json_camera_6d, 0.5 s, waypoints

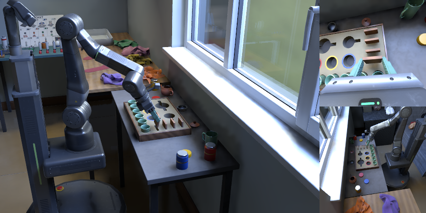R -19 46 1673, 47 69 55, 26 49 -83, 55. Base. Camera 1584, 0 -91 -42
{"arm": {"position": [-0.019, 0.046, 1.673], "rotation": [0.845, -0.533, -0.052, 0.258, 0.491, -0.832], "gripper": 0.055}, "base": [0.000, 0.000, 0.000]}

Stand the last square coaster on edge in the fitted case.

{"arm": {"position": [-0.017, 0.063, 1.679], "rotation": [0.845, -0.532, -0.052, 0.258, 0.491, -0.832], "gripper": 0.045}, "base": [0.000, 0.000, 0.000]}
